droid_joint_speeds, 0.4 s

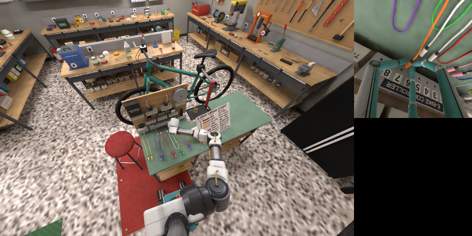R joints 61 34 -88 84 45 -55 -36, 718 -153 45, 47 8 -88, -14 99 1, 6, tips 0 -19 198, 3 2 200, -5 1 200. Torso joints 488. Base. Camera 13 -30 1167, 57 -17 -81, -30 -95 -1

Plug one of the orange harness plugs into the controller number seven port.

[0.02, -0.07, 0.00, -0.13, 0.04, 0.00, -0.05, 0.91, 0.000, 0.000, 0.000, 0.000, 0.000, 0.000, 0.000, 0.000, 0.000, 0.000, 0.000, 0.000, 0.000]
